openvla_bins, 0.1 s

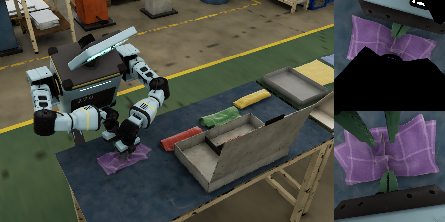R -253 197 1810, 14 86 48, -76 41 -51, 2. L -202 220 1743, -14 66 74, 77 -40 50, 30. Base. Camera 1272, -1 -80 -61

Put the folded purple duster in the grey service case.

128 129 128 130 128 129 1 130 129 126 125 130 126 81 128 128 128
